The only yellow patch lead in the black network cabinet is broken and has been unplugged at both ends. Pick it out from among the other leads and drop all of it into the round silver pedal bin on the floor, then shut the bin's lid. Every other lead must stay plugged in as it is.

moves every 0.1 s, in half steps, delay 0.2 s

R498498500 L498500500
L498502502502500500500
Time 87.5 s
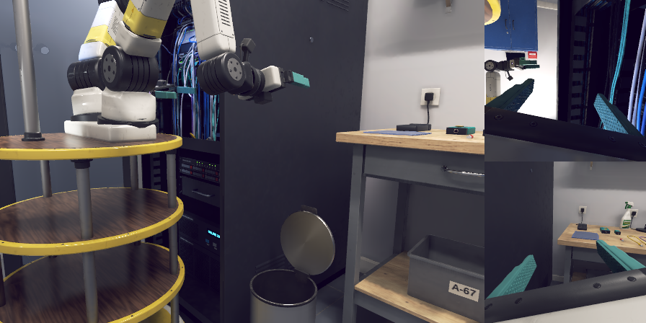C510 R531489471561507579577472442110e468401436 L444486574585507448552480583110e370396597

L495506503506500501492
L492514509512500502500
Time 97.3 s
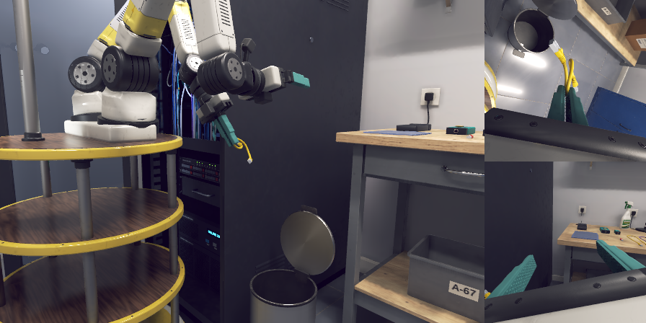C510 R531489471561507579577472442110e467401436 L496531496551584481568447449005e428397545

L562584497516490489500
L558588503516492491500
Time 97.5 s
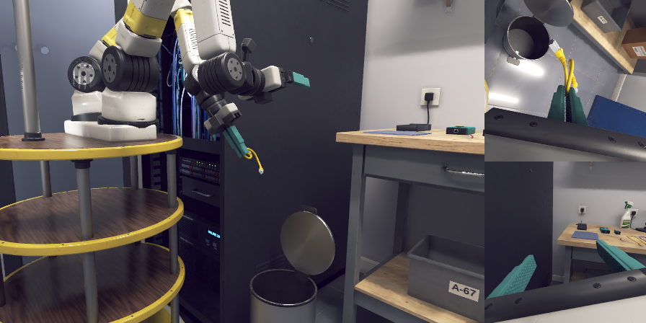C510 R531489471561507579577472442110e467401436 L502537495554583486568447449005e437404539

L553590508516494491500
L547592511516496493500
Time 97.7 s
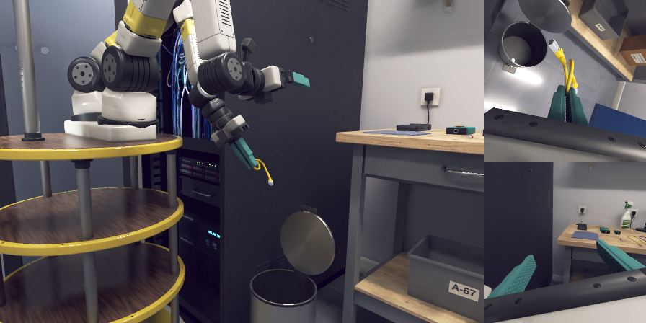C510 R531489471561507579577472442110e467401436 L511548493558581494568448449005e445413532

L541596518515498495500
L536598523515500495500
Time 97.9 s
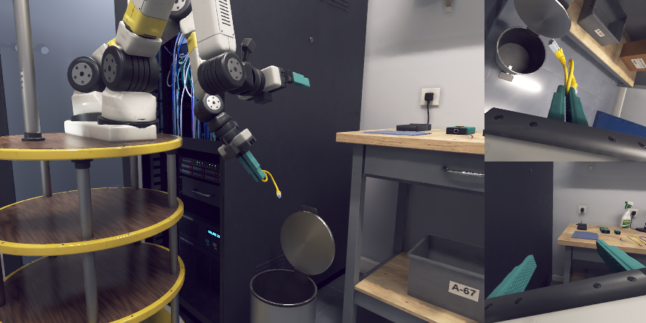C510 R531489471561507579577472442110e467401436 L517558493561580500567448447005e451423527

L529600528515502497500
L523600531514502499500
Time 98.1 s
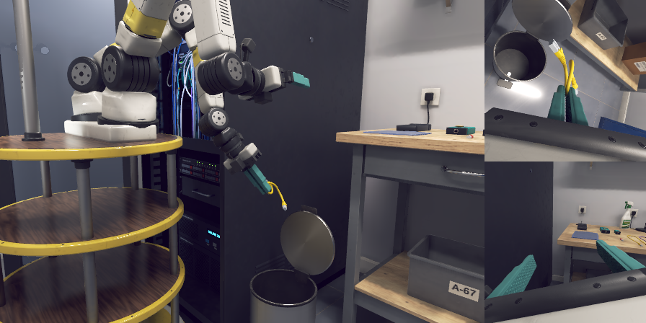C510 R531489471561507579577472442110e467401436 L522568495562578504567450444005e456432522

L520600534514504501500
L514600535514506501500
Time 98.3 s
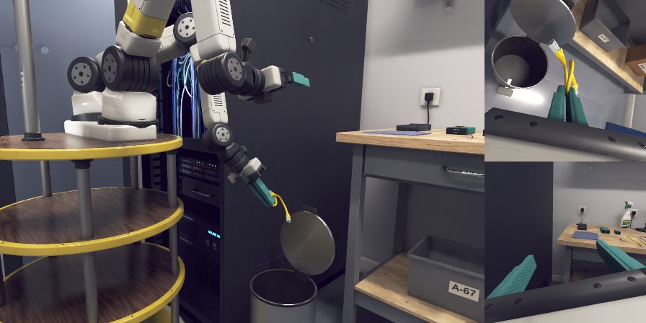C510 R531489471561507579577472442110e467401436 L525579497562578508566453441005e460443520

L509598538512506502500
L507596540512508502500
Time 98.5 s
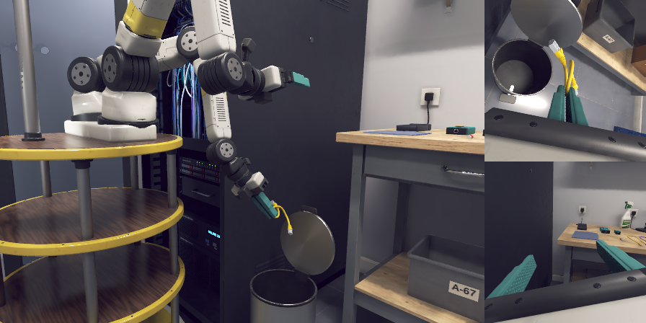C510 R531489471561507579577472442110e467401436 L527590500562577511565456438005e462453518

L505596540512508502500
L503598539513508505500
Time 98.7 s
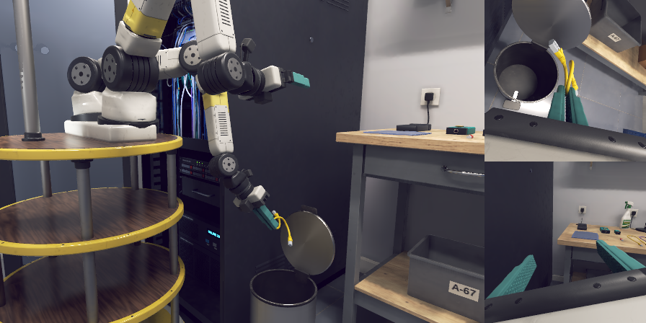C510 R531489471561507579577472442110e467401436 L528598503562578512564459435005e464463517

L503596535511508504500
L505594536512508502500
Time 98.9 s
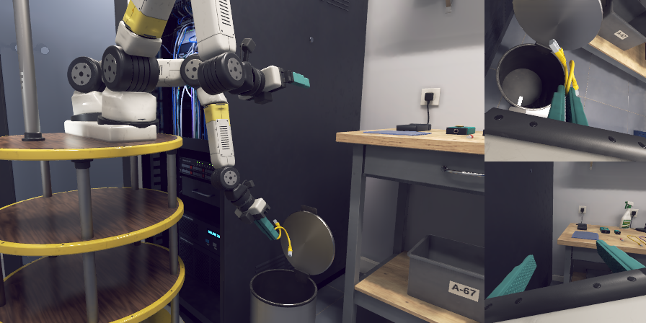C510 R531489471561507579577472442110e467401436 L529612508561578514562464431005e465473517

L505590536512508502500
L502582531509506504500
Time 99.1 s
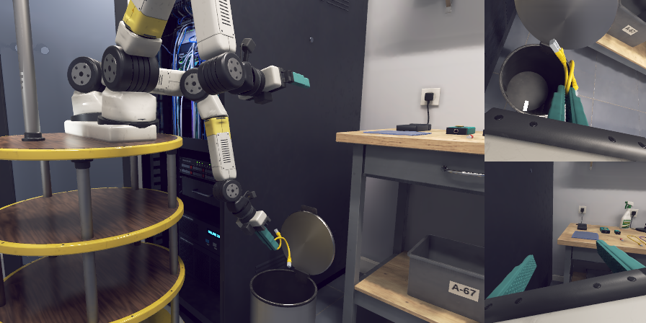C510 R531489471561507579577472442110e467401436 L530623512560578516561468427005e464484516

L503566525508506501500
L503550519508504501500
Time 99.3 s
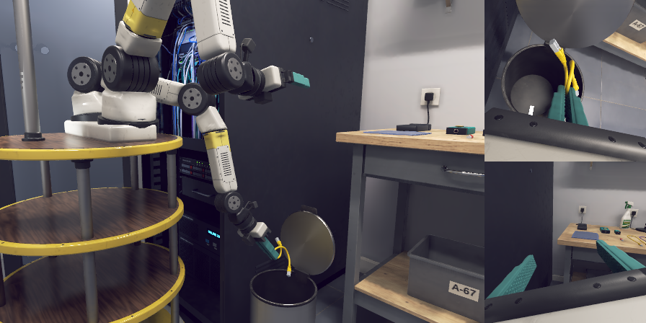C510 R531489471561507579577472442110e467401436 L531633516560578518559472424005e463495516

L499534514
L499520508502502500500
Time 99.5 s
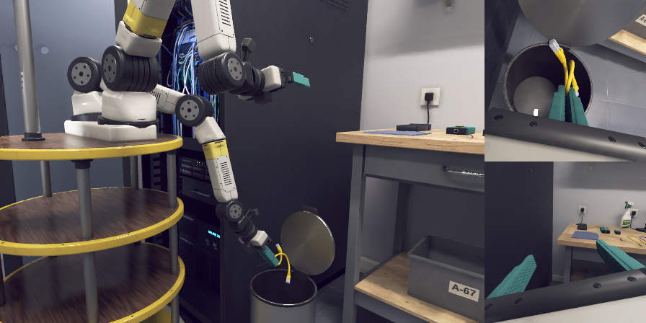C510 R531489471561507579577472442110e467401436 L531640518560578519558475422005e461503516

L499508504
hold
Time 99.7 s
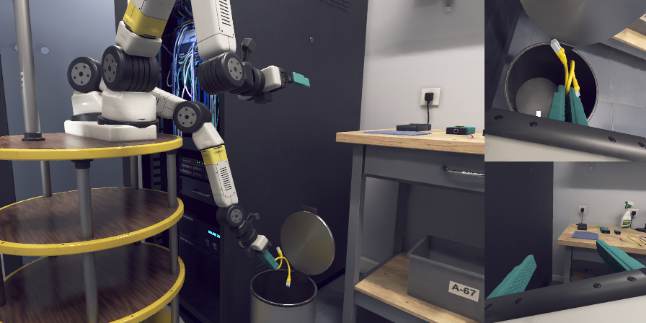C510 R531489471561507579577472442110e467401436 L532643520559578520558476422005e459508515

hold
hold
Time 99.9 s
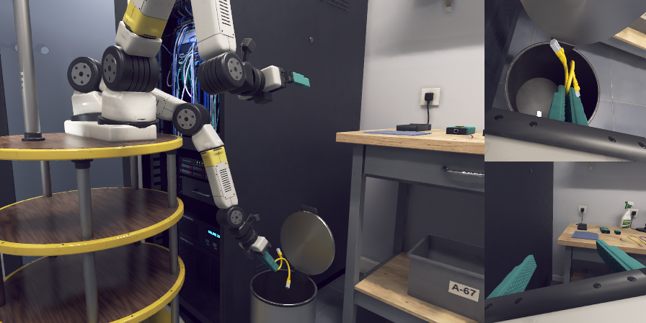C510 R531489471561507579577472442110e467401436 L532644520559578520557476421005e458510516

hold
hold
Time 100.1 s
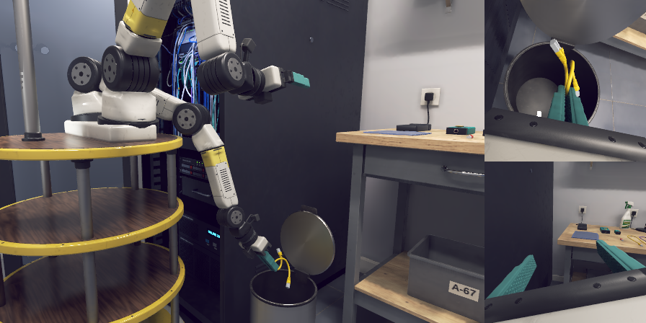C510 R531489471561507579577472442110e467401436 L532644520559578520557476421005e458510516

L498496502
hold
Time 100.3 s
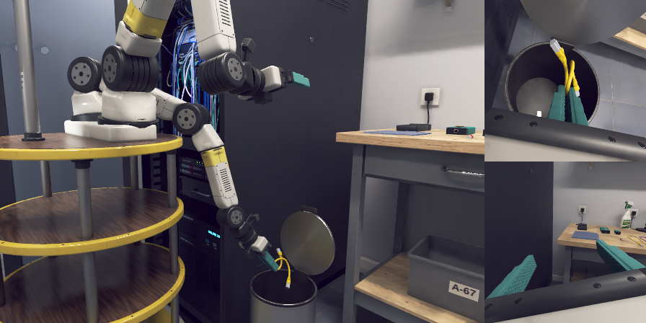C510 R531489471561507579577472442110e467401436 L532644520559578520557476421005e458510516

hold
hold
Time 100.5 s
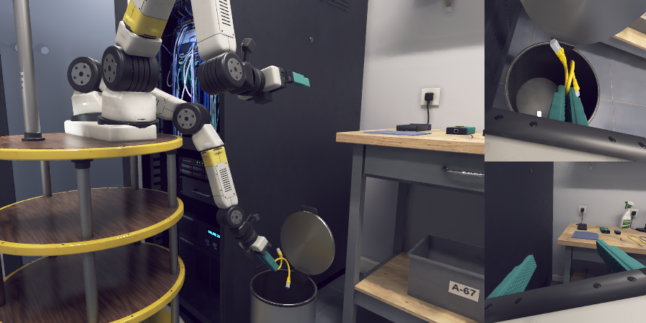C510 R531489471561507579577472442110e467401436 L532644520559578519557476421005e458509516

L500498500500500500540
L500498500500500500540
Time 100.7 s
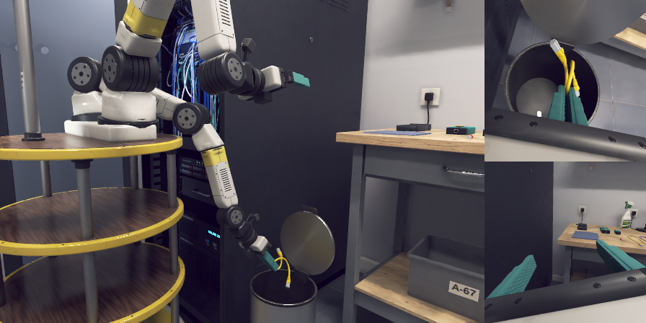C510 R531489471561507579577472442110e467401436 L532644520559578519557476421005e458509516

L498498500500500500540
L498498500500500500540
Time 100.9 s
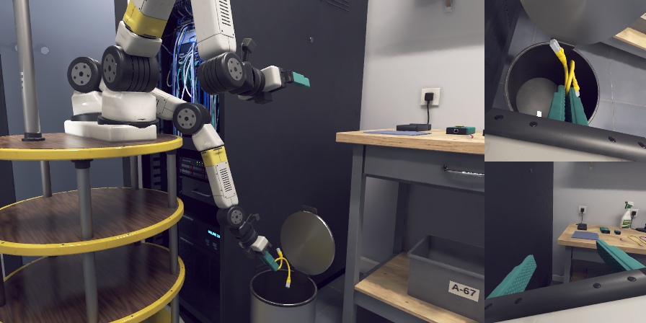C510 R531489471561507579577472442110e467401436 L532644520559578519557476421005e458509516

L498498500500500498524
hold
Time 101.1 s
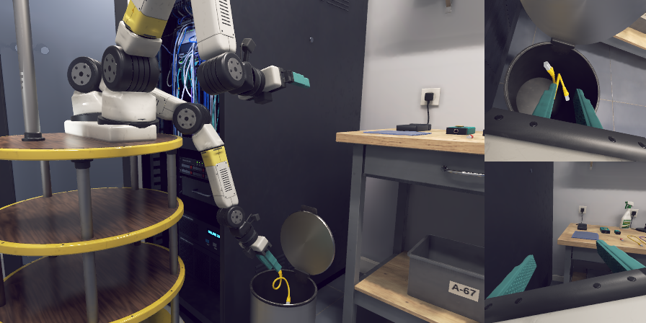C510 R531489471561507579577472442110e467401436 L532644520559578520557477421043e458509516

L498498502500500500500
hold
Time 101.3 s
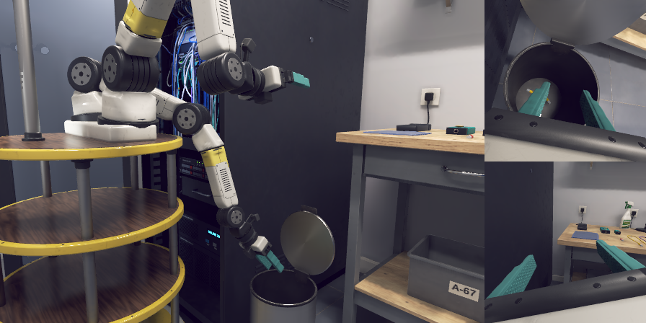C510 R531489471561507579577472442110e467401436 L532644520560578520557476421056e458510516

hold
hold
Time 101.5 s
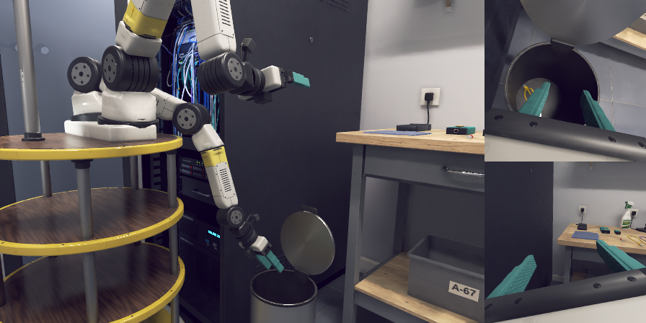C510 R531489471561507579577472442110e467401436 L532644520559578520557476421056e458510516

hold
hold
